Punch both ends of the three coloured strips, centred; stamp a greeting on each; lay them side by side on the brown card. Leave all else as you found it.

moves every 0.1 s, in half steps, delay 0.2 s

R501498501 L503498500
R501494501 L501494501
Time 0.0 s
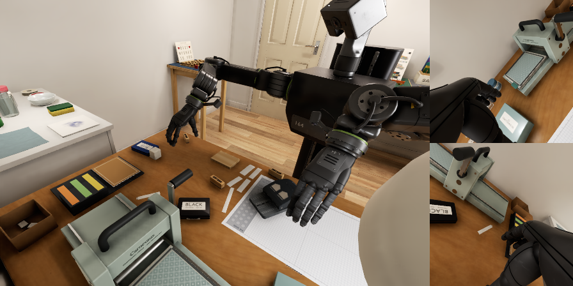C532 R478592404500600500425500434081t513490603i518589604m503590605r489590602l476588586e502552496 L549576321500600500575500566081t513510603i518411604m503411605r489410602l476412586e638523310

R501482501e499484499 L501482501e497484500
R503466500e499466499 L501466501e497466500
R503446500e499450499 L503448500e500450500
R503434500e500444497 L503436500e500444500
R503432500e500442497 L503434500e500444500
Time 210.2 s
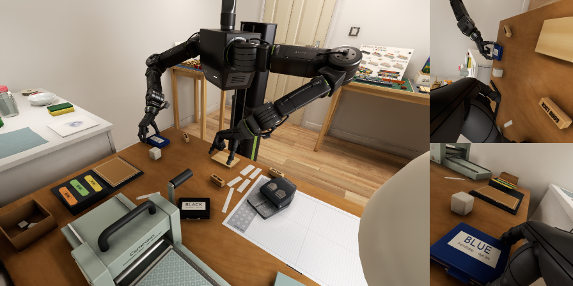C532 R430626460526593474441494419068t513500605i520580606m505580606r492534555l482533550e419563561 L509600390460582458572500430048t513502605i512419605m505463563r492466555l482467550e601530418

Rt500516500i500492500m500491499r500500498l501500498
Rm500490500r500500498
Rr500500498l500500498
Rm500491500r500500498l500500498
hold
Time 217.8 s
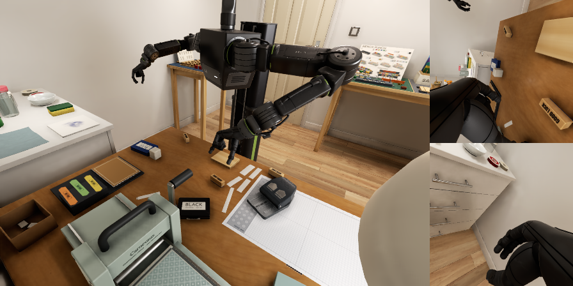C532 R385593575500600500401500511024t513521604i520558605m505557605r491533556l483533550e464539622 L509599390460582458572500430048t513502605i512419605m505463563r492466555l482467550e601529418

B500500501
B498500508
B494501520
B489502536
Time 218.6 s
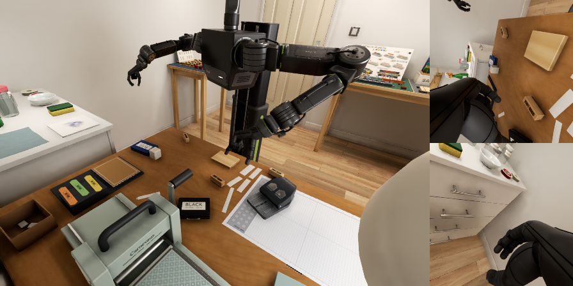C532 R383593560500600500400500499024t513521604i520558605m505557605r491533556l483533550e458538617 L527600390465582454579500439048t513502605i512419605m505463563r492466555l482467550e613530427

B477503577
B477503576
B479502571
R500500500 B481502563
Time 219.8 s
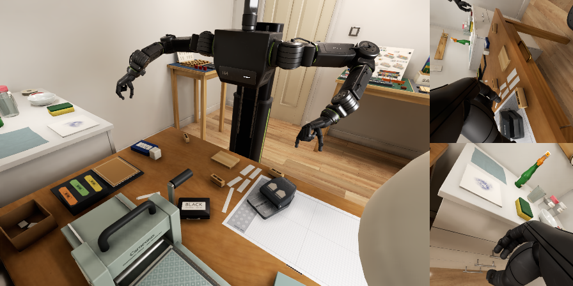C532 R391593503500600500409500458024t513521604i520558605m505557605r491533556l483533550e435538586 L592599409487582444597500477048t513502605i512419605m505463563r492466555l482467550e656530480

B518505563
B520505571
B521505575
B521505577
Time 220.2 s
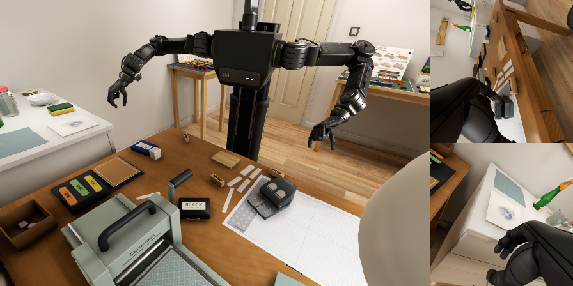C532 R393593473500600500417500444024t513521604i520558605m505557605r491533556l483533550e425538565 L607600411496582443600500493048t513502605i512419605m505463563r492466555l482467550e659530490

B520506575
B519506570
B517505562
B514503552
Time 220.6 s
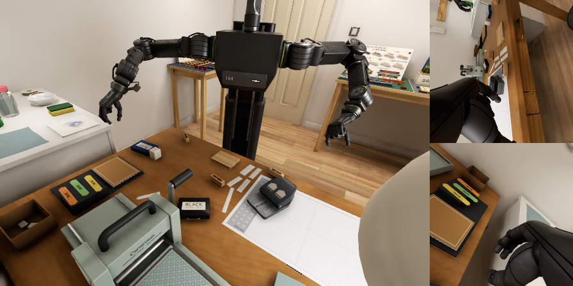C532 R404593433500600500431500428024t513521604i520558605m505557605r491533556l483533550e415538529 L626600418508582443599500514048t513502605i512419605m505463563r492466555l482467550e660530507

B511502538
B507501523
hold
hold
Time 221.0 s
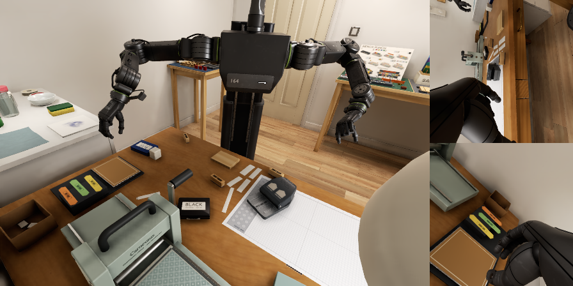C532 R416593409500600500441500419024t513521604i520558605m505557605r491533556l483533550e414538503 L637600425516582445596500528048t513502605i512419605m505463563r492466555l482467550e659530519

hold
hold
hold
R482516484500504500500
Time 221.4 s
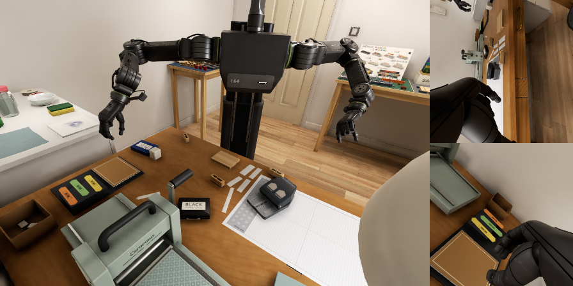C532 R416593408500600500442500419024t513521604i520558605m505557605r491533556l483533550e414538500 L638600426516582445596500528048t513502605i512419605m505463563r492466555l482467550e658530520

R463532467500506500500
R439552448500510500500
R426564436500514500500
R417572428500516500500
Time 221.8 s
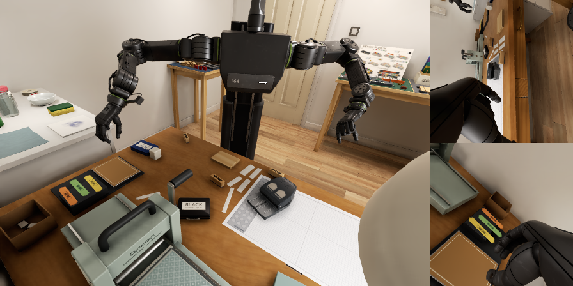C532 R413596405500600500440500420024t513521604i520558605m505557605r491533556l483533550e413538498 L638600426516582445596500528048t513502605i512419605m505463563r492466555l482467550e658530520

R417572428499516501500
R427562434499514501500e506494401 Le501500501
R442550448499510501500
R464530468
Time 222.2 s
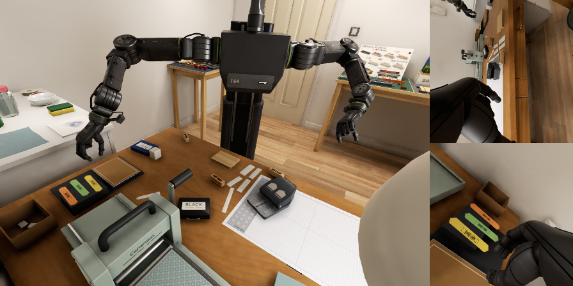C532 R399608393501600501434501425024t513521604i520558605m505557605r491533556l483533550e412533482 L638600425516582445596500528048t513502605i512419605m505463563r492466555l482467550e658530520

hold
R494502497499502501500
hold
hold
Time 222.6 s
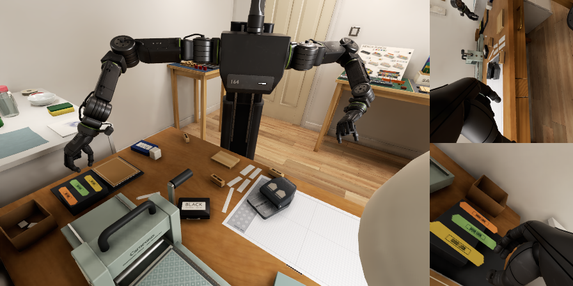C532 R393613387501600501431501427024t513521604i520558605m505557605r491533556l483533550e413534471 L638600425516582445596500528048t513502605i512419605m505463563r492466555l482467550e658530520

R501500501
hold
R506506497
R512518487
R516528479
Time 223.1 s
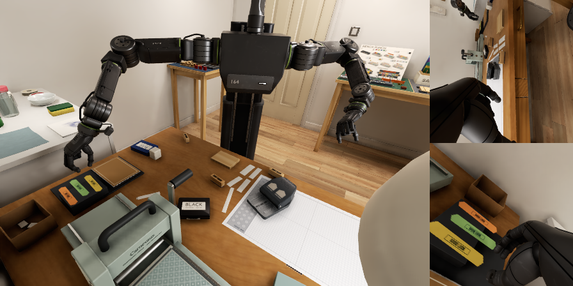C532 R393613387500600500431500428024t513521604i520558605m505557605r491533556l483533550e413534471 L638600425516582445596500528048t513502605i512419605m505463563r492466555l482467550e658530520

R515530481
R511528488
R505524494
R504518498
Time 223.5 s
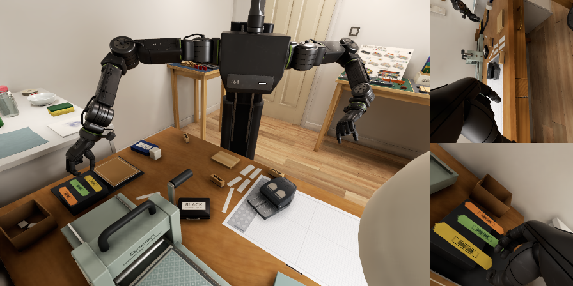C532 R395618384500600500431500428024t513521604i520558605m505557605r491533556l483533550e415535465 L638600425516582445596500528048t513502605i512419605m505463563r492466555l482467550e658530520

R503510500
R501504501
hold
hold
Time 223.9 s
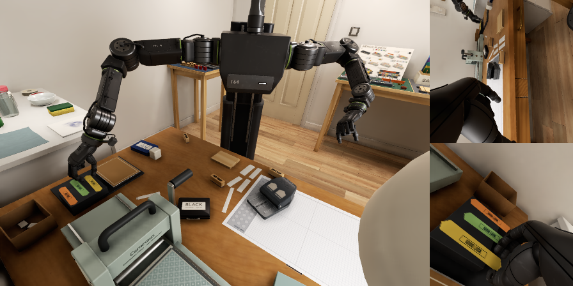C532 R396621384500600500431500428024t513521604i520558605m505557605r491533556l483533550e415536464 L638600425516582445596500528048t513502605i512419605m505463563r492466555l482467550e658530520

Rt500502500i500497500m500497500
Rt500504500i500495500m500495500
Rt500505500i500495500
Rt500502500i500499500m500499500
R501494501i500499499m500498499l500500499
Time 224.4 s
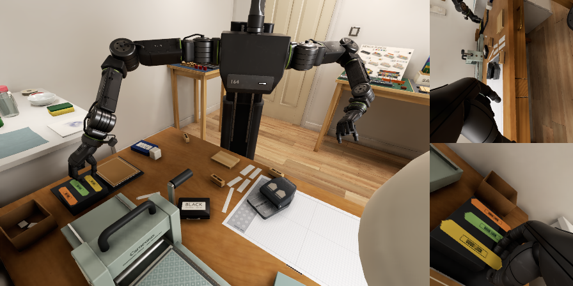C532 R396621384500600500431500428020t513522604i520555605m505555605r491533556l483533550e415536464 L638600425516582445596500528048t513502605i512419605m505463563r492466555l482467550e658530520

R503476506t500503499r500501499
R507456517500498500500i500499500
R519456547500496500500
R534472582500492500500r500500499
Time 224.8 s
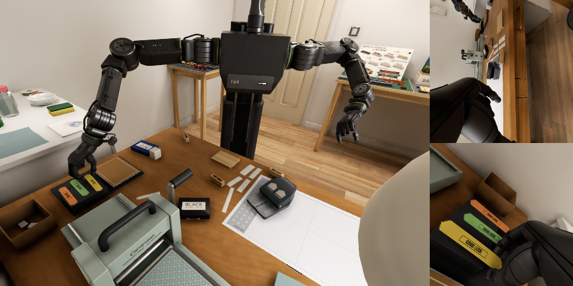C532 R396619384500600500431500428019t513522605i520553605m505554605r491534555l482533549e415535464 L638600425516582445596500528048t513502605i512419605m505463563r492466555l482467550e658530520

R547490609500490500500
R552502619500490500500
R548510611499492499500
R540514590
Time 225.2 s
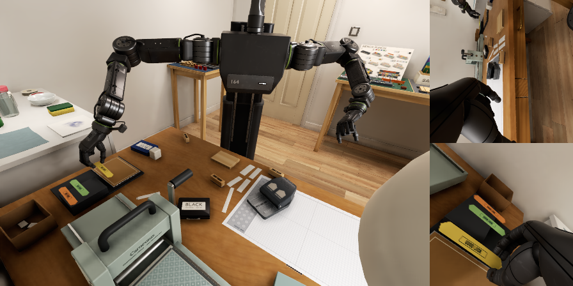C532 R402615397500600500434500425019t513522604i520554605m505554605r492534554l482533549e412535479 L638600425516582445596500528048t513502605i512419605m505463563r492466555l482467550e658530520

R526512555
R513506528
hold
hold
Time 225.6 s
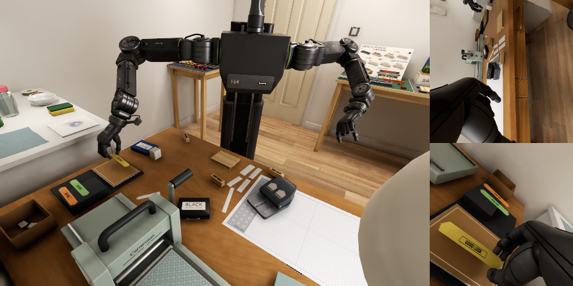C532 R408616411500600499436499423019t513522604i520554605m505554605r492534554l482533549e412536494 L638600426516582445596500528048t513502605i512419605m505463563r492466555l482467550e658530520

R500500500
hold
R500508500
R500522503e498492482
R500532503501498501500
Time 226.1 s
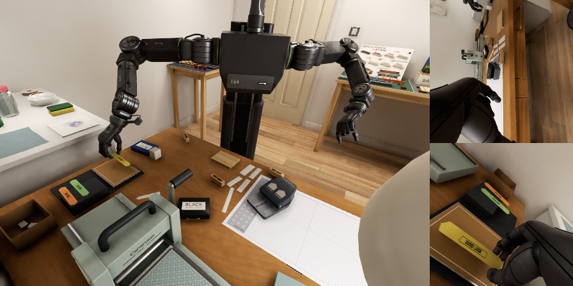C532 R408617411500600500436500423019t513522604i520554605m505554605r492534554l482533549e413536495 L638600425516582445596500528048t513502605i512419605m505463563r492466555l482467550e658530520

R500536503
R500530503
hold
Rt500502500
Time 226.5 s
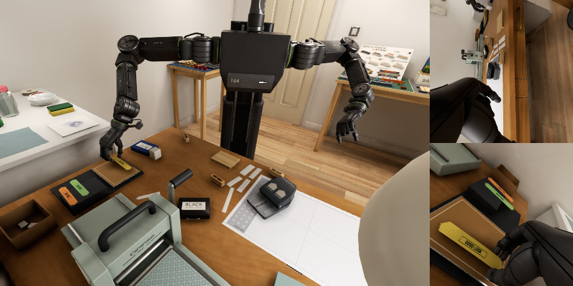C532 R408622412500600500437500423019t513522604i520554605m505554605r492534554l482533549e412535492 L638600425516582445596500528048t513502605i512419605m505463563r492466555l482467550e659529520

Rt500501500i500501500m500501500r500500501
Rt500499500i500503500m500503500l500500501
Ri500504500m500503500r500500501
hold
hold
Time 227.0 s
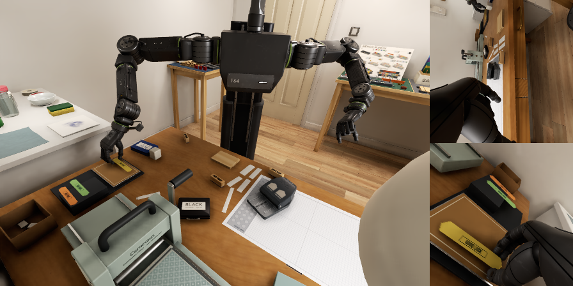C532 R408623412500600500437500423020t513522605i520555605m505556605r492534555l482533549e412535490 L638600425516582445596500528048t513502605i512419605m505463563r492466555l482467550e659529520

R500484500
R499458499
R486440482
R465442455
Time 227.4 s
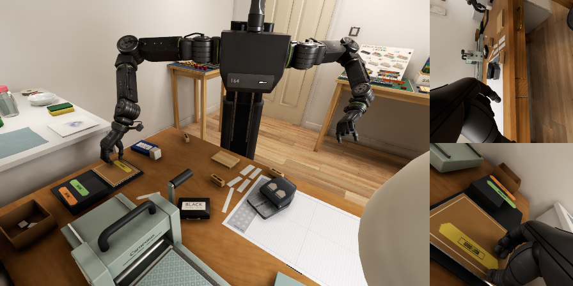C532 R408623412500600500437500423023t513521605i520558605m505557605r492534555l482533550e412535491 L638600425516582445596500528048t513502605i512419605m505463563r492466555l482467550e659529520

R444458425500502500500
R430478407
R424492399
R421498397
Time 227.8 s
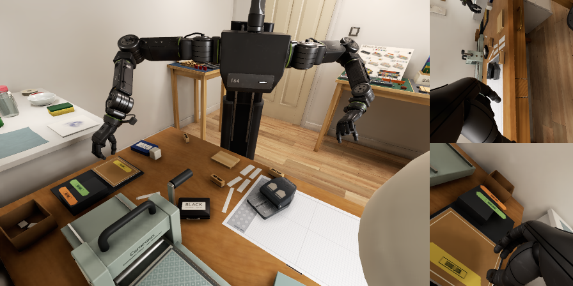C532 R403614406500600500437500423024t513521605i520558605m505557605r492534555l482533550e412535490 L638600426516582445596500528048t513502605i512419605m505463563r492466555l482467550e659529520

R427498405
R438498420499502501500
R456498444
R476498470
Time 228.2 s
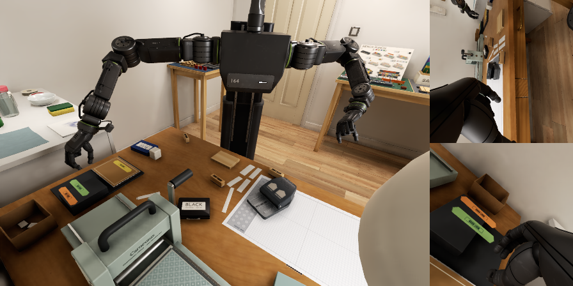C532 R390613389500600501436501423024t513521605i520558605m505557605r492534555l482533550e413535473 L638600425516582445596500528048t513502605i512419605m505463563r492466555l482467550e659529520

R489498488
hold
hold
R501500501
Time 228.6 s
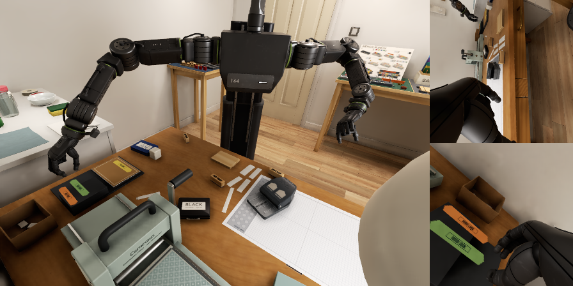C532 R385613381500600501435501424024t513521605i520558605m505557605r492534555l482533550e415536465 L638600425516582445596500528048t513502605i512419605m505463563r492466555l482467550e659529520

R503502500
R510512492
R515524484
R516530482
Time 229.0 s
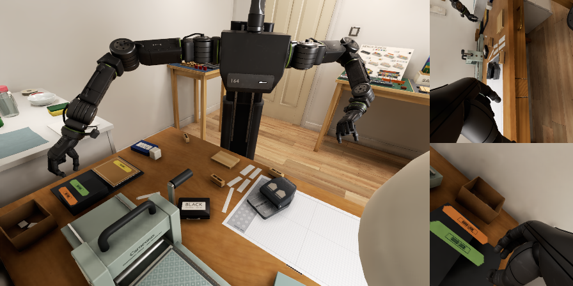C532 R385613381500600500435500424024t513521605i520558605m505557605r492534555l482533550e415536465 L638600425516582445596500528048t513502605i512419605m505463563r492466555l482467550e659529520

R513530485500502500500
R508526491
R506522497
R503514500
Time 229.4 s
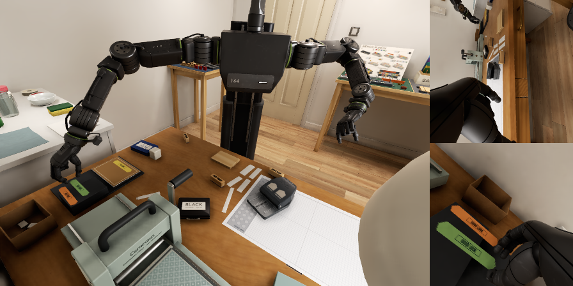C532 R387619378500600501435500424024t513521605i520558605m505557605r492534555l482533550e416538461 L638600425516582445596500528048t513502605i512419605m505463563r492466555l482467550e659529520

hold
hold
hold
Rt500505500i500495500m500495500
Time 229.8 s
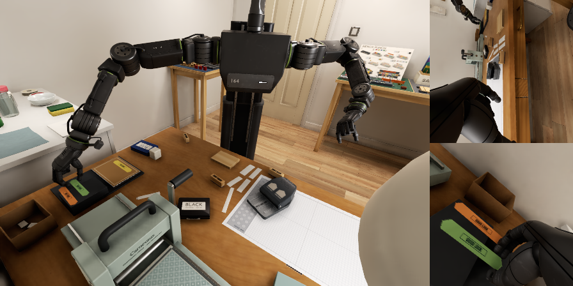C532 R387621378500600501435500424024t513521605i520558605m505557605r492534555l482533550e417539459 L638600425516582445596500528048t513502605i512419605m505463563r492466555l482467550e659529520

Rt500503500i500499500m500499500
Ri500498500m500498500
Rt500502499i500498499m500498499
R502486504l500500499
R505462510i500499500r500500499
R517452532
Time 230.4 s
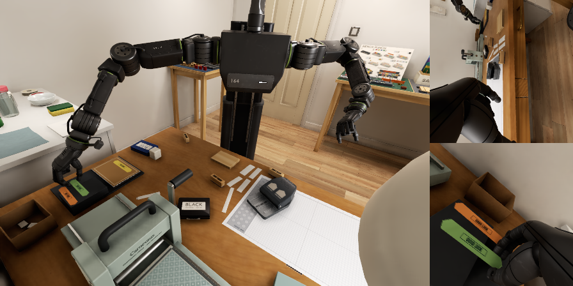C532 R387621378500600501435500424019t513523605i520554605m505555605r492534555l482533550e417539459 L638600425516582445596500528048t513502605i512419605m505463563r492466555l482467550e659529520

R539462567500498500500
R559482599499496499500
R570498620
R568506615
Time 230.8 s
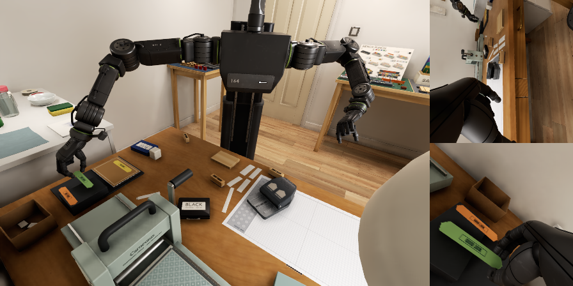C532 R391615384500600501435500424019t513523604i520555605m505555605r492534554l482533549e414536466 L638600425516582445596500528048t513502605i512419605m505463563r492466555l482467550e659529520

R562512602500498500500
R545514573
R526510543
hold
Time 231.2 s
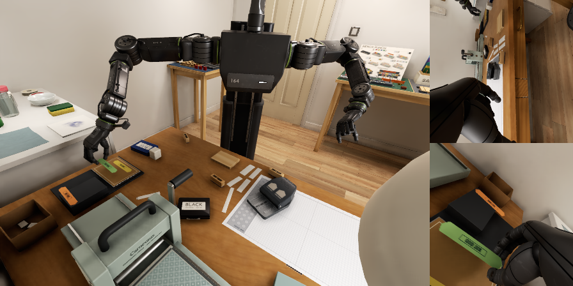C532 R402615402499600499436499423019t513523604i520555605m505555605r492534554l482533549e412535485 L638600426516582445596500528048t513502605i512419605m505463563r492466555l482467550e659529520

R503502506501500499500
hold
hold
R500514500
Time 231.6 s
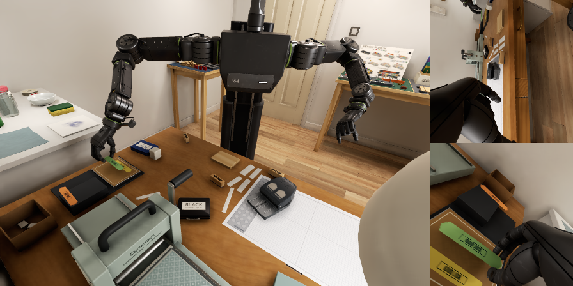C532 R404617406500600500436500423019t513523604i520555605m505555605r492534554l482533549e412534489 L638600425516582445596500528048t513502605i512419605m505463563r492466555l482467550e659529520

R499528501
R499536501
R501534501
R501522501
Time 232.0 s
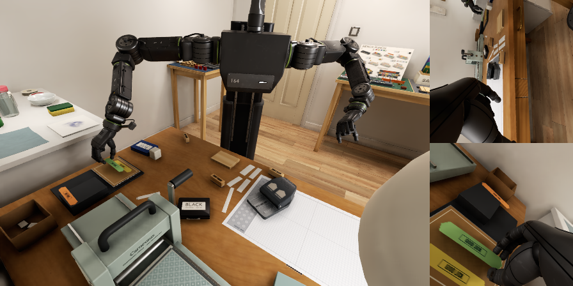C532 R404619406500600500436500423019t513523604i520555605m505555605r492534554l482533549e412535488 L638600425516582445596500528048t513502605i512419605m505463563r492466555l482467550e659529520

hold
Rt500501500m500499500
Rt500499500i500502500m500501500r500500501
Rt500498500i500503500m500502500l500500501
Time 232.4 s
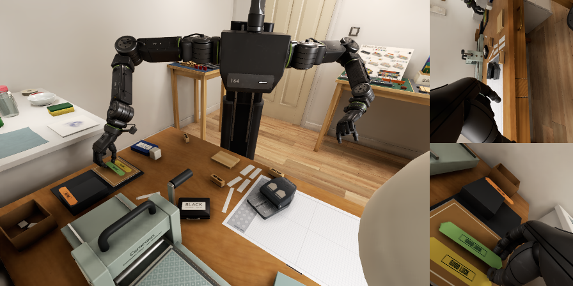C532 R404623406500600500436500423019t513523604i520555605m505555605r492534554l482533549e412535485 L638600425516582445596500528048t513502605i512419605m505463563r492466555l482467550e659529520

Rm500502500
hold
R500494500
R499470499
R494444492
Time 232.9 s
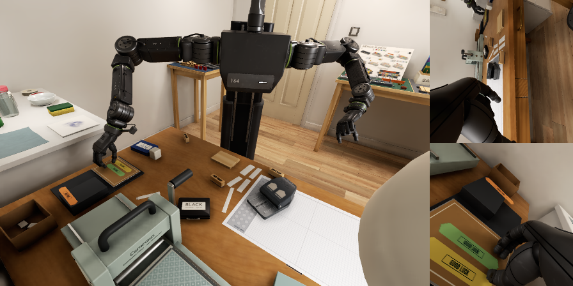C532 R404623406500600500436500423023t513521604i520557605m505557605r492534555l482533550e412535485 L638600425516582445596500528048t513502605i512419605m505463563r492466555l482467550e659529520

R475438464
R454448434500502500500
R438472407
R429488393500504500500e507504396
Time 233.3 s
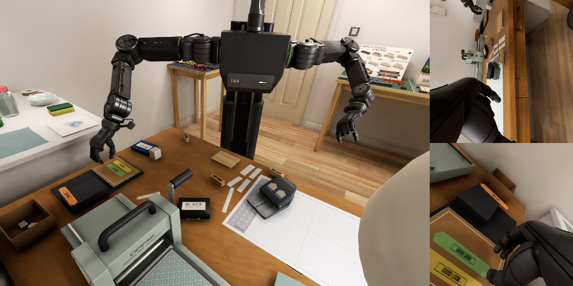C532 R402616404500600500436500423024t513521604i520557605m505557605r492534555l482533550e412534488 L638600425516582445596500528048t513502605i512419605m505463563r492466555l482467550e659529520

R425496389500504500500e515502379
R425498392499506501500
R433496404
R446496422
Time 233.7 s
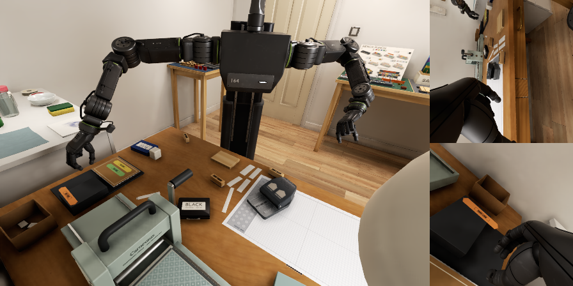C532 R392614388501600501435501424024t513521604i520557605m505557605r492534555l482533550e413535473 L638600425516582445596500528048t513502605i512419605m505463563r492466555l482467550e659529520

R466496451
hold
hold
hold
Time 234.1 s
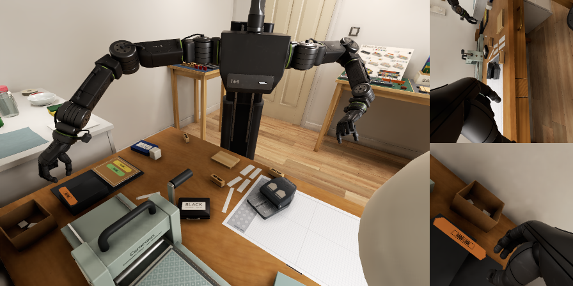C532 R382613374501600500434501425024t513521604i520557605m505557605r492534555l482533550e418537456 L638600425516582445596500528048t513502605i512419605m505463563r492466555l482467550e658530520

hold
R501500501
hold
R503502500
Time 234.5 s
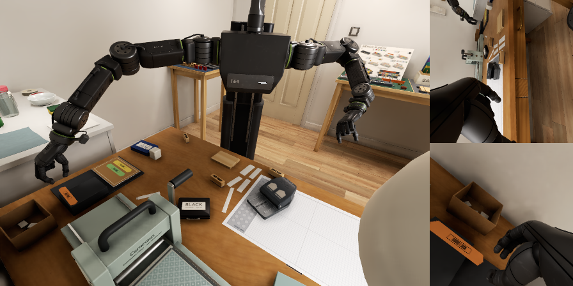C532 R381613373500600500434500425024t513521604i520557605m505557605r492534555l482533550e418537455 L638600425516582445596500528048t513502605i512419605m505463563r492466555l482467550e658530520

R508512491500502500500
R513524482
R516530479
R512530484
R508524491
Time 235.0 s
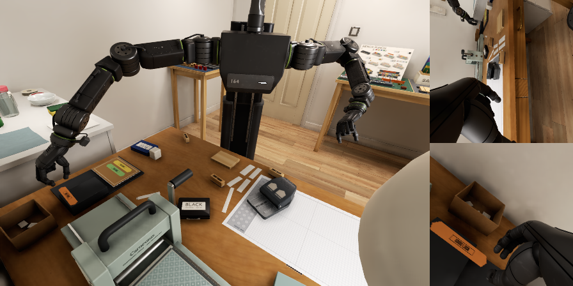C532 R382615371500600500433500426024t513521604i520557605m505557605r492534555l482533550e419538453 L638600425516582445596500528048t513502605i512419605m505463563r492466555l482467550e658530520

R506522497
hold
hold
hold
